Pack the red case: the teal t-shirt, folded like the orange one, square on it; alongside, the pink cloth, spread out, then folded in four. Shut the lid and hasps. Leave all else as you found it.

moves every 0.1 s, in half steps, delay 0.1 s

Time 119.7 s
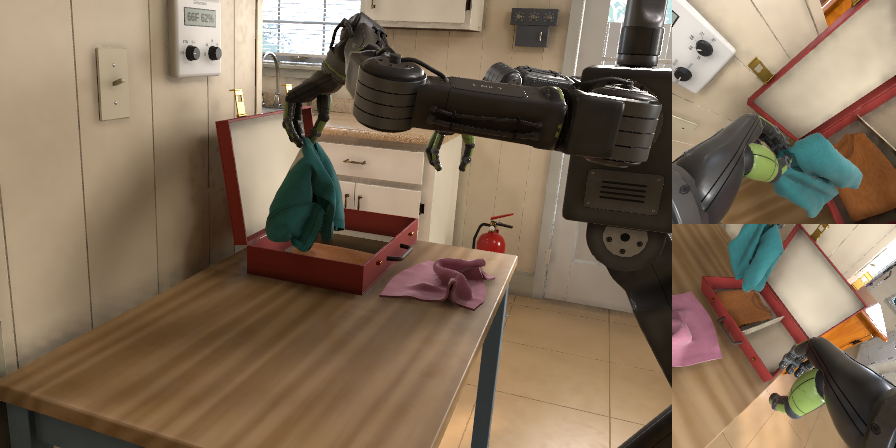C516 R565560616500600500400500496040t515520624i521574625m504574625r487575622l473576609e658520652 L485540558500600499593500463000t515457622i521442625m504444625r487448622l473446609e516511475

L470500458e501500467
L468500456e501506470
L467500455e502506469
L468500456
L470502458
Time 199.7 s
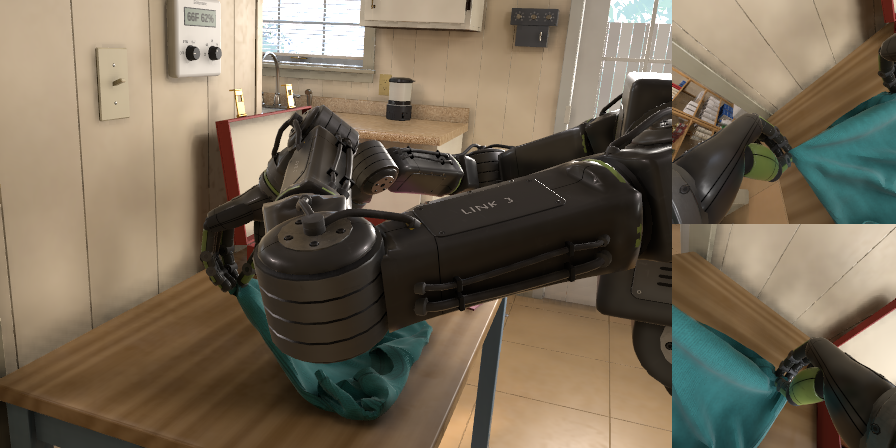C516 R485585499495600503410494543000t517544622i521558625m504555624r488551621l473553609e568550538 L470568447494600502592506462000t516455622i520441625m504445623r487448621l472445609e498537360

R532444499502498503500 L518474494501500504500
R533440498501496504500 L520472493502500503500
R535440497 L521468492502500503500
R536440496501496502500 L523466494501500504500
R538438495502496503500 L524464492501500504500
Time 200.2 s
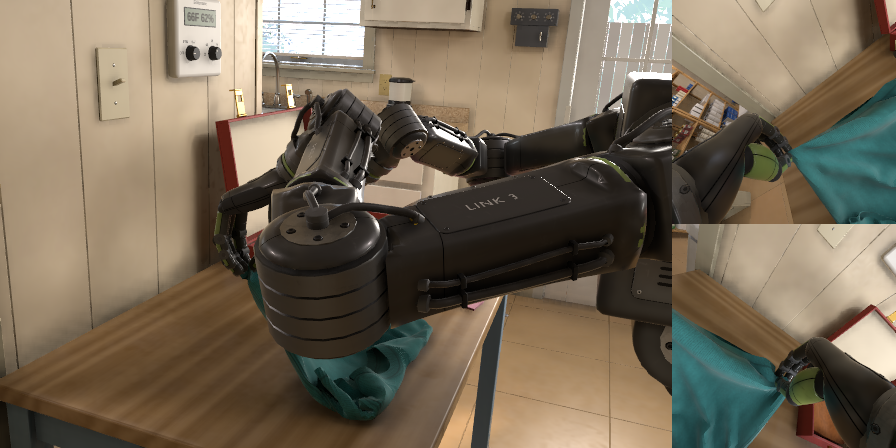C516 R493570499491600504409490541000t517544622i521558625m505555624r488551621l473553609e571545543 L474562445491599504592510462000t516455622i520441625m504445623r487448621l472445609e498535359

R539440492502498503500e502470513 L526462491
R537440490502498503500 L527460490502500503500
R536440489502496503500 L527462490502500506500
R537440486502498506500 L528460487502500506500
R537442486502500506500e495460506 L531458488502500506500
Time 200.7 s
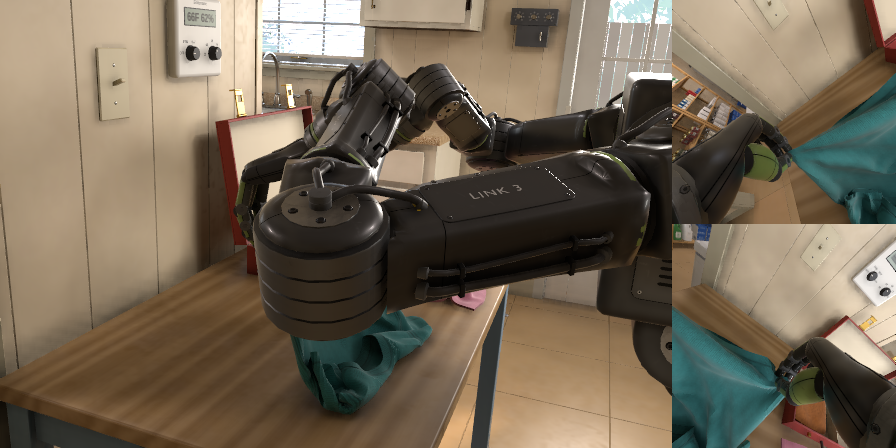C516 R503554497487599505408486537000t517544622i521558625m505555624r488551621l473553609e572537546 L481552443486599505591515462000t516455622i520441625m504445623r487448621l472445609e497531358

R537444486502500506500e499442513 L533456488502500506500
R538444487502500506500e504428512 L535454487502500506500e497466500
R539446486504500505500e507424510 L535452487503500508500e498450494
R538446485502500506500e510422507 L535452487503500508500e500436490
R537450486502500506500e514426505 L537454486504500505500e505434489
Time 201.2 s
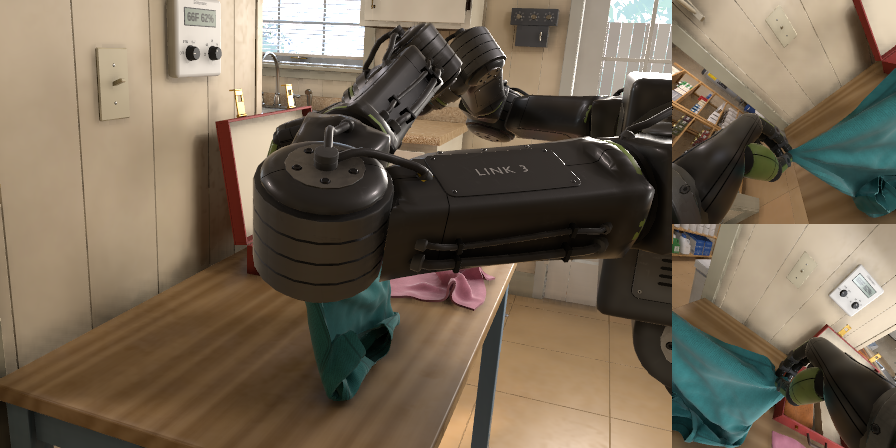C516 R513538493481598508409479537000t517544622i521558625m505555625r488551621l473553609e572521548 L489540440480598508590522463000t516455622i520441625m504445623r487448621l472445609e497522357

R537450486502500506500e514428502 L538450485504500505500e509432486
R535452484504500505500e514432499 L538450485502500506500e512428489
R534454485504500505500e515438497 L537452486501500504500e515428489
R532456487502500506500e519444496 L535454487501500504500e517432490
R531458488501500504500e522446496 L535454487501500504500e519440489
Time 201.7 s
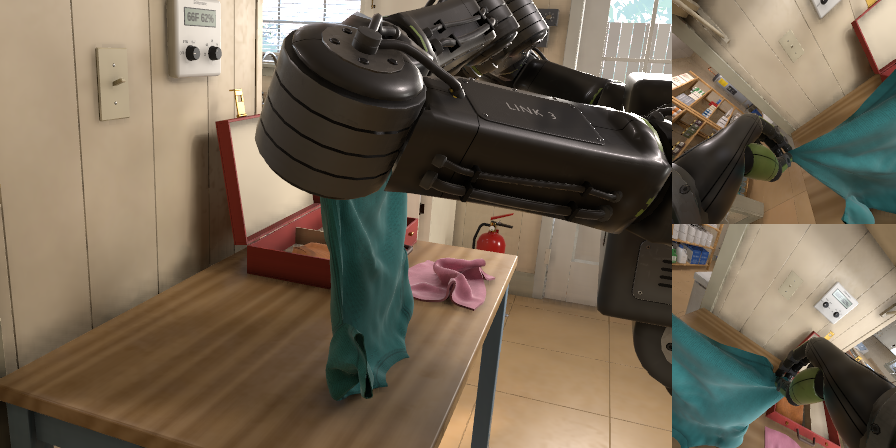C516 R522526490475596511411473536000t517544622i521557625m505555625r488551621l473553609e576502549 L499527436474596510589528464000t516455622i520441625m504445623r487448621l472445609e499503354

R531462488502500503500e524448495 L532456487502500503500e522446489
R529464489502500503500e525450494 L531458488502500503500e523450488
R527468490501500504500e528454494 L531462488501500504500e525452487
R525472490501500504500e528458494 L529466489501500504500e527454486
R523474491e524464492 L526468491502500503500e527460486
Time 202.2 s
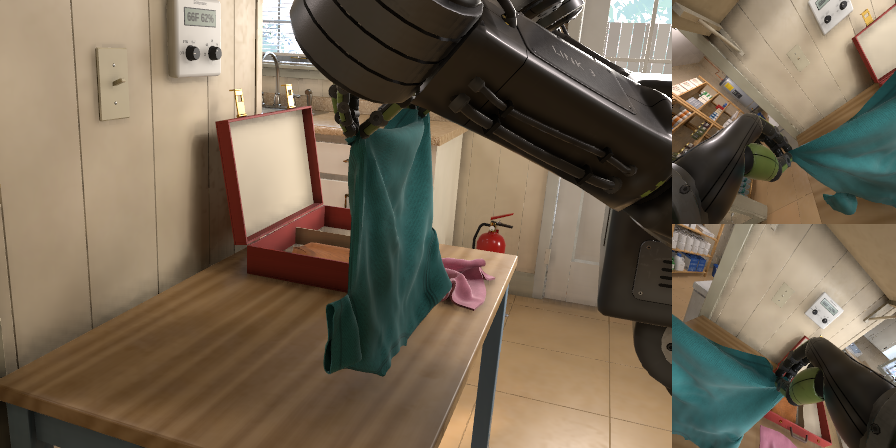C516 R529516487471595512412468536000t517544622i521557625m505555625r488551621l473553609e583487547 L507516432470595512588532464000t516455622i520441625m504445623r487448621l472445609e506488351

R520478493501500502500e518472494 L520472493e520472490
R512486496 L511484495
hold
hold
hold
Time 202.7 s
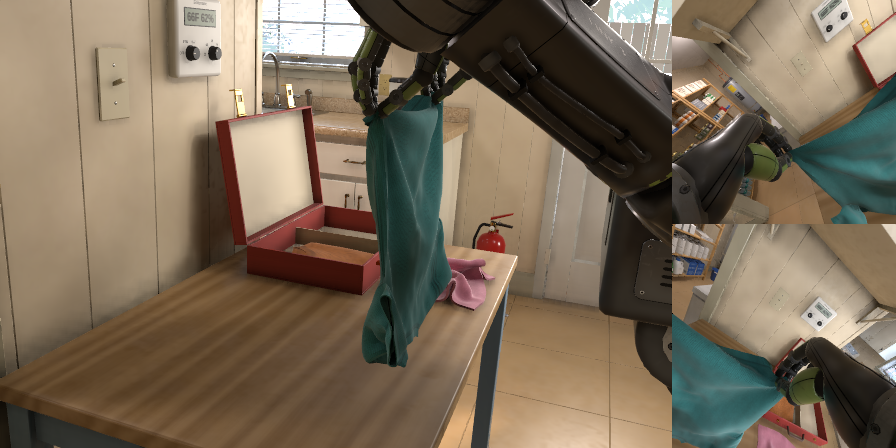C516 R533511485469594513413466536000t517544622i521557625m505555625r488551621l473553609e587481545 L511511431469594513587534464000t516455622i520441625m504445623r487448621l472445609e510482349

hold
L504496499501500502500
R503498498
hold
hold
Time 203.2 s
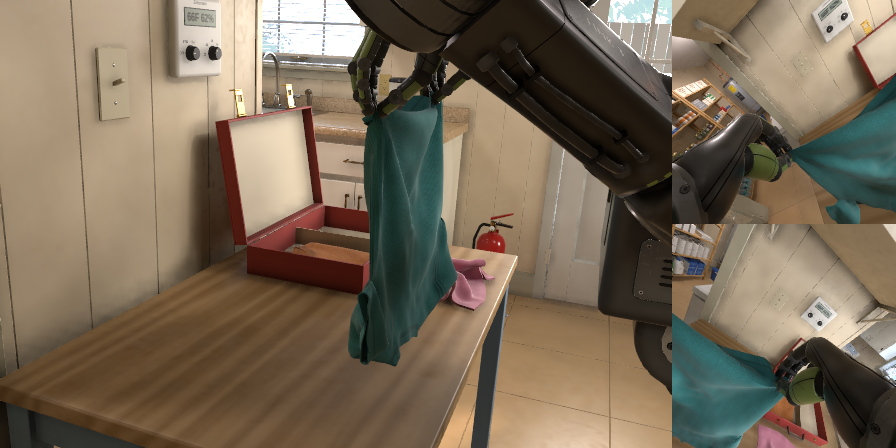C516 R533511485469594513413467536000t517544622i521557625m505555625r488551621l473553609e587481545 L511511431468594513587534465000t516455622i520441625m504445623r487448621l472445609e510482349

hold
hold
hold
hold
hold
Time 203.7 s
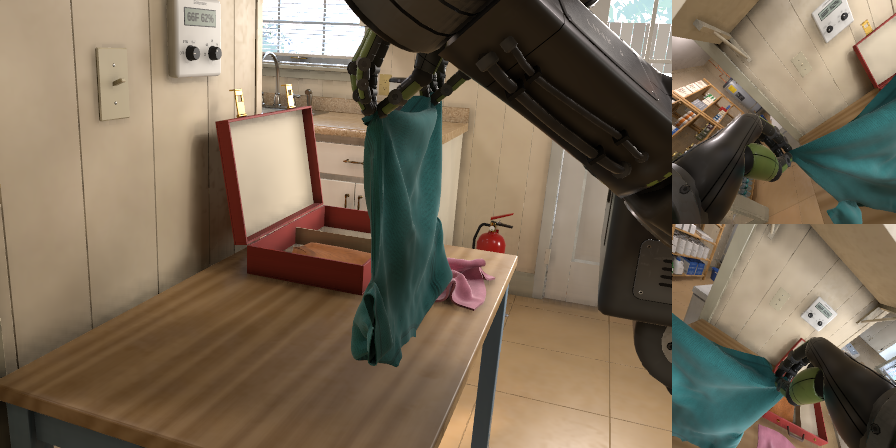C516 R533512485469594513413467536000t517544622i521557625m505555625r488551621l473553609e587481545 L511511431468594513587534465000t516455622i520441625m504445623r487448621l472445609e510482349

hold
hold
hold
hold
hold
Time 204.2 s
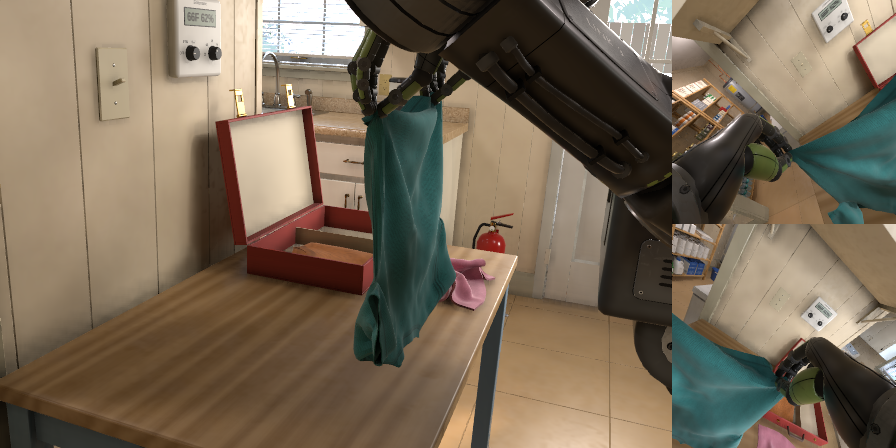C516 R533512485469594513413467536000t517544622i521557625m505555625r488551621l473553609e587481545 L511511431468594513587534465000t516455622i520441625m504445623r487448621l472445609e510482349

hold
hold
hold
hold
hold
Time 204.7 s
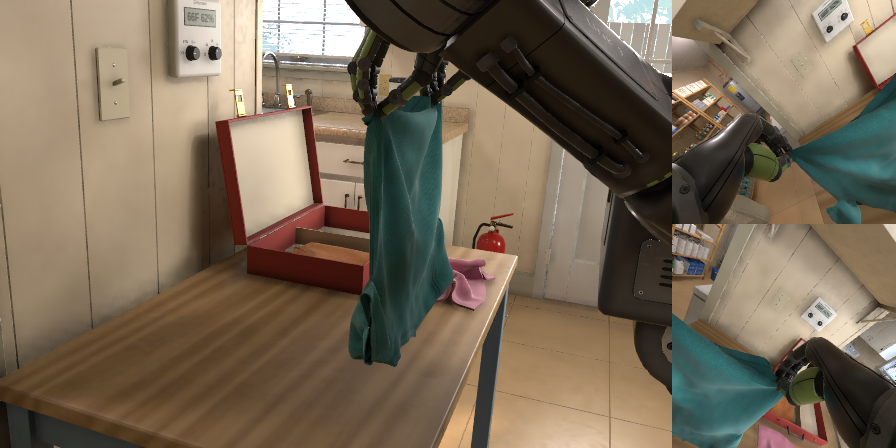C516 R533512485469594513413467536000t517544622i521557625m505555625r488551621l473553609e587481545 L511511431468594513587534465000t516455622i520441625m504445623r487448621l472445609e510482349

hold
hold
hold
R511496495499500498500e509490499 L512496496498500497500
R520492490498498494500e515480494 L521494492496500495500
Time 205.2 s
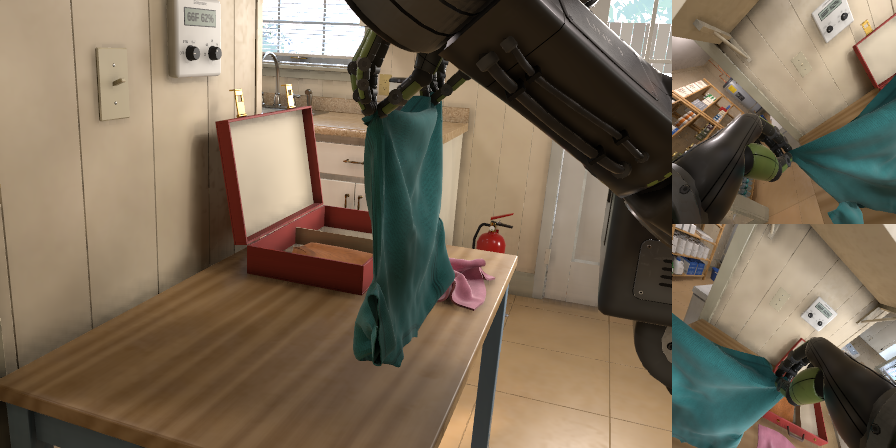C516 R533512485469594513413467536000t517544622i521557625m505555625r488551621l473553609e587481545 L511511431468594513587534465000t516455622i520441625m504445623r487448621l472445609e510482349

R526490488497500492500e520476493 L526492488497500492500e514482492
R528492487496500491500e514480492 L528492487497500490500e522478486
R527494486496500491500e508486494 L526492488496500488500e517482490
R523492488496500488500e513484493 L525492490495500489500
R520494490495500486500e517482493 L520494490495500489500
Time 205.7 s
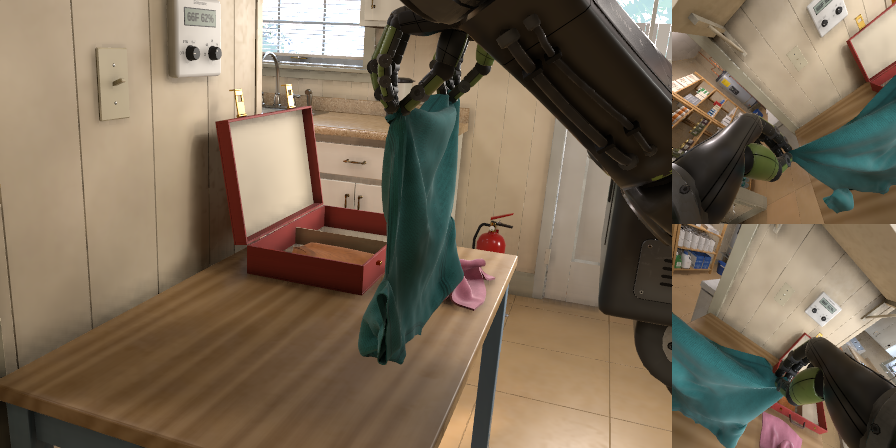C516 R539510482476597510411474536000t517544622i521557625m505555625r488551621l473553609e590476544 L517510428476597510589526464000t516455622i520441625m504445623r487448621l472445609e514477347

R520494490495500486500e515484494 L521494492495500486500
R519496492495500486500e508492497 L520494493494500485500
R514498492494500485500e499498498 L515496494494500485500
R508496494494500485500 L509498496494500485500
R505498496494498485500 L503498498494500485500
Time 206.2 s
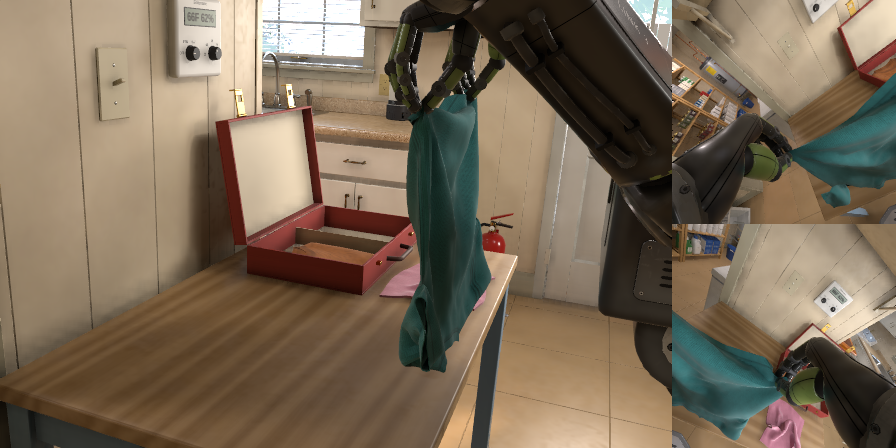C516 R544509480489599505408488538000t517544622i521557625m505555625r488551621l473553609e593473542 L523509426488599505592512463000t516455622i520441625m504445623r487448621l472445609e515476347

R498502501 L496502501496500491500
R491508504 L491510504
R480518510 L481518508
R472526513 L471526511501500502500
R466532515 L465532513
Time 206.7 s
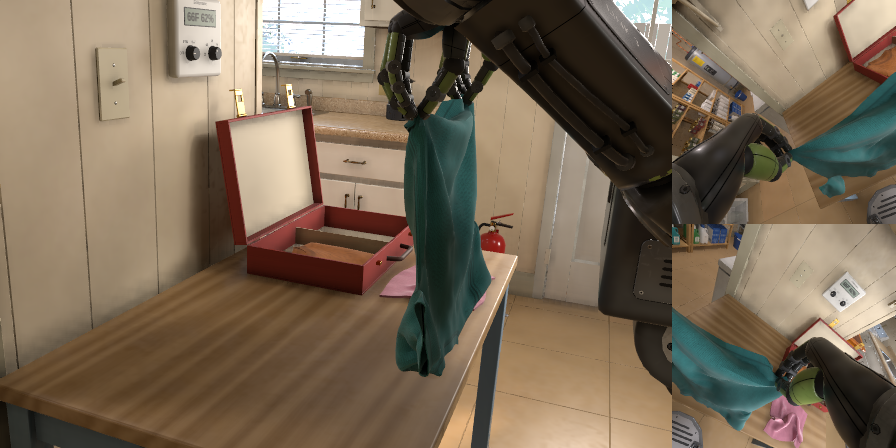C516 R542512480496600502407495537000t517544622i521557625m505555625r488551621l473553609e591475543 L520511426496600501593504462000t516455622i520441625m504445623r487448621l472445609e513478348

R463534514501500502500 L463534514501500502500
R463534514 L463534514
R466536515501500504500 L466536515501500504500
R466536515 L465538513
R463538514 L465538516
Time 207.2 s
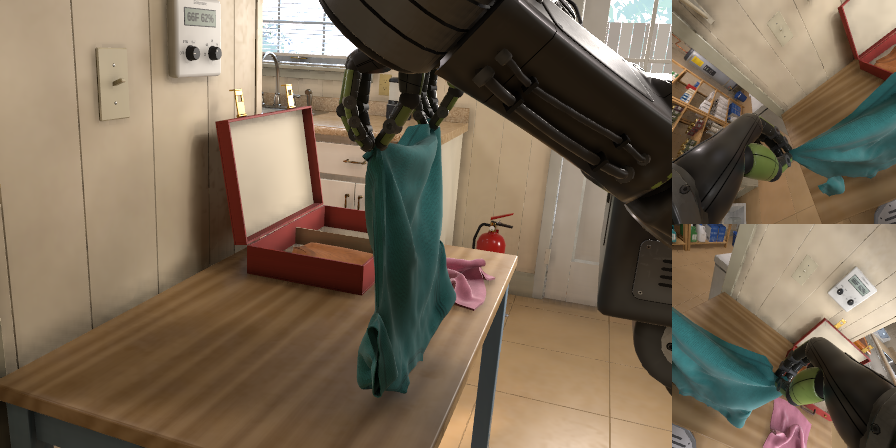C516 R532522485495600502407494537000t517544622i521557625m505555625r488551621l473553609e587482546 L510521430494600502592506462000t516455622i520441625m504445623r487448621l472445609e508485349

R462540515501500502500 L460540517501500502500
R460542517 L457542516
R460544517500502503500 L459544515502500503500e490524503
R458546518501502504500 L460544517e486532505
R460544517 L460544517e484538509
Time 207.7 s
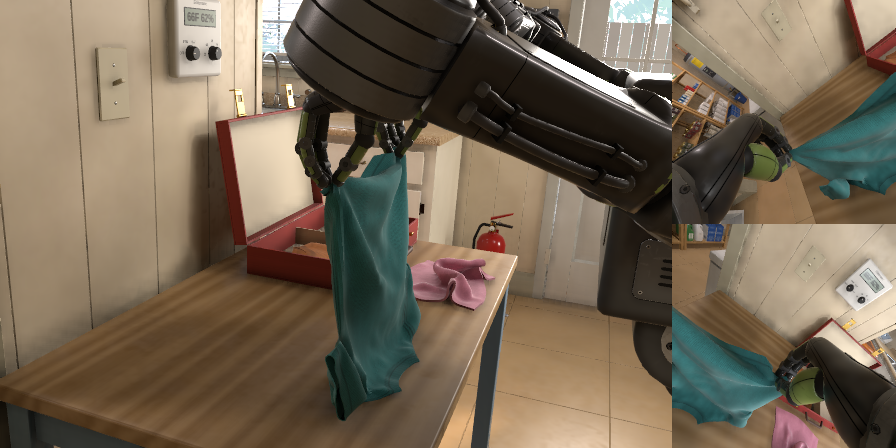C516 R520533489494600503408493537000t517544622i521557625m505555625r488551621l473553609e582490548 L498533435493600503592508462000t516455622i520441625m504445623r487448621l472445609e504493350

R460544517 L460546517501500502500
R460546517 L459546515
R460546517501500502500 L459546515
R460544517502500503500 L460544517501500504500
R462542515 L462542515
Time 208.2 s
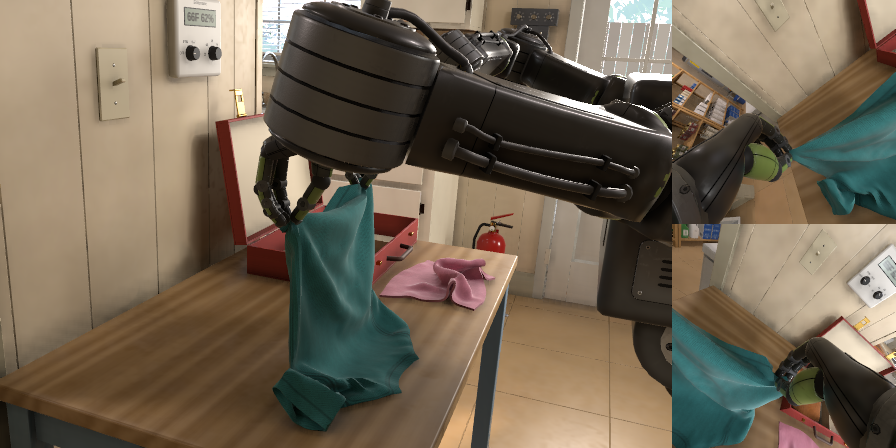C516 R508547494493600504408492538000t517544622i521557625m505555625r488551621l473553609e577499548 L486546440492600503592508462000t516455622i520441625m504445623r487448621l472445609e500502353

R466540515 L466540515
R469538515500500503500 L468538513
R469536515 L469536512501500502500
R471532511 L471532511e494514509
R474530509501500502500 L474528509e495510511
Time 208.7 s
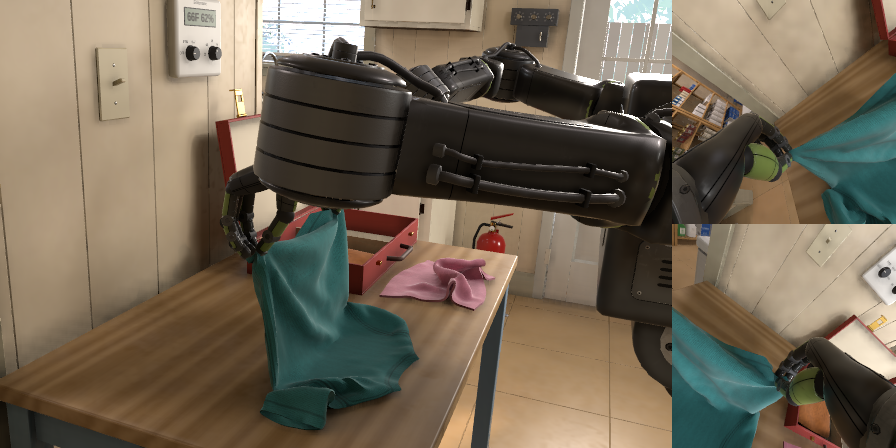C516 R498558498491600504408490537000t517544622i521557625m505554625r488551621l473553609e574506548 L476558444491599503592510462000t516455622i520441625m504445623r487448621l472445609e498509356

R480524510 L479524508501500502500
R489514505 L491514504
L498502501
hold
R504496499
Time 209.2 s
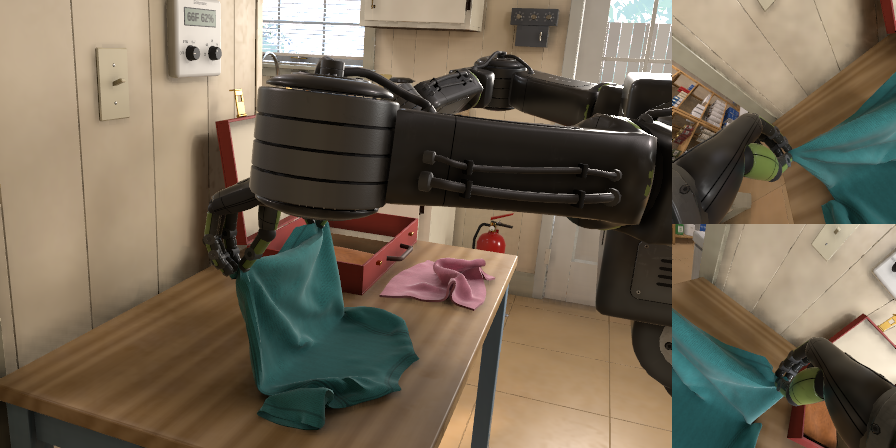C516 R493564500491599504408490537000t517544622i521557625m505554625r488551621l473553609e572509547 L471563447490599504592511462000t516455622i520441625m504445623r487448621l472445609e497511357

hold
hold
hold
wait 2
R495506504 L497506502
R487516507 L489514505
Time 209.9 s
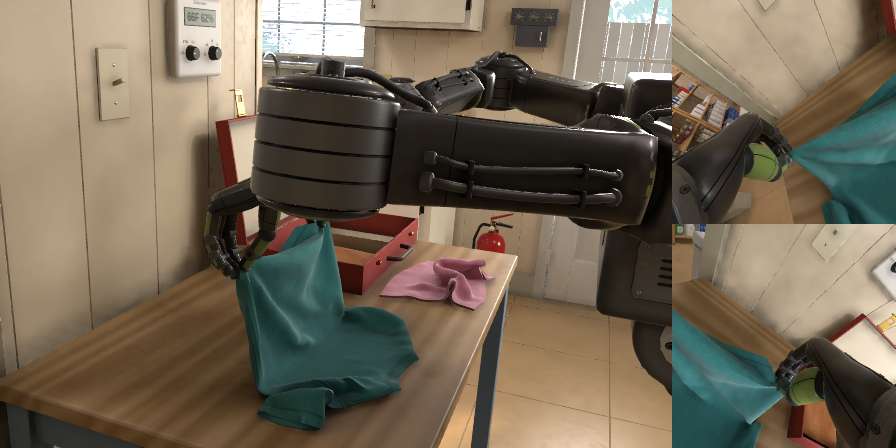C516 R493564500490599504408489537000t517544622i521557625m505554624r488551621l473553609e572509547 L471563446490599504592511462000t516455622i520441625m504445623r487448621l472445609e497511357

R483524507 L483522507
R480526510 L477526509
R475530513e487514492 L475530510501500502500
R472532513500500503500e487516492 L474532512
R471534514e487518492 L469534512
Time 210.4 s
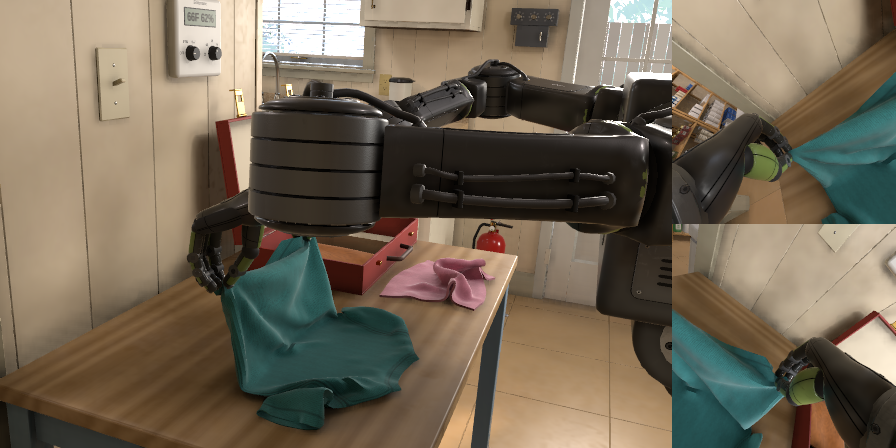C516 R486571503490599504408489537000t517544622i521557625m505554624r488551621l473553609e570513546 L464571449490599504592511462000t516455622i520441625m504445623r487448621l472445609e496515360

R467536516 L466536515
R463536517501500502500 L465538516
R463538517 L462538515
R462538515 L462538515500500503500
R460538517 L461536514e497520530
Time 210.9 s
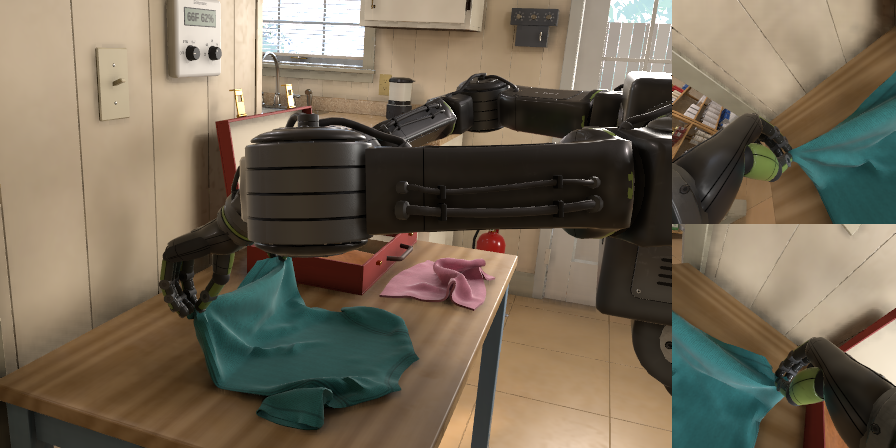C516 R476582508490599504408489537000t517544622i521557625m505554624r488551621l473553609e565519543 L454582454490599504592511462000t516455622i520441625m504445623r487448621l472445609e495521366

R460536517 L461536514e496516532
R460534517 L460536517
R463534517 L460534517
R460526517e476516473 L460526517
R463528517e473516470 L463528514
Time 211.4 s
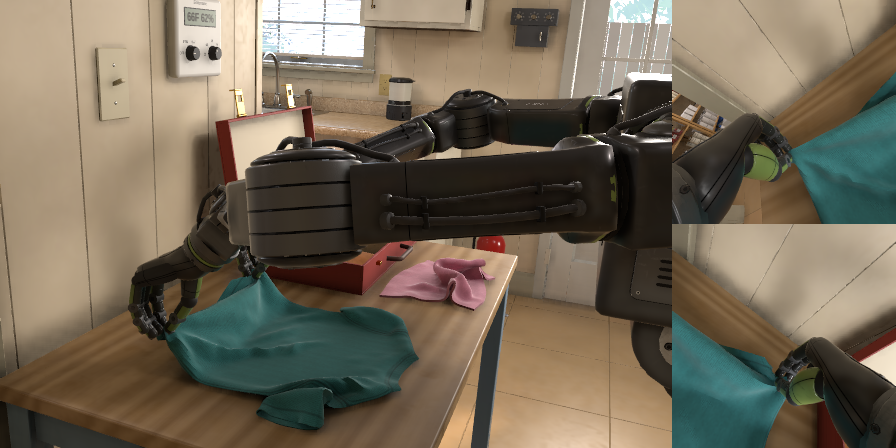C516 R464592513489599504408489537000t517544622i521557625m505554624r488551621l473553609e559525538 L442592458489599504592512462000t516455622i520441625m504445623r487448621l472445609e494526374

R465526516500500500500 L465526513500500500500
R468522513 L468522513
R471520511 L471518511
R477514509500502500500 L477512509500500500500
R483510507 L483510507
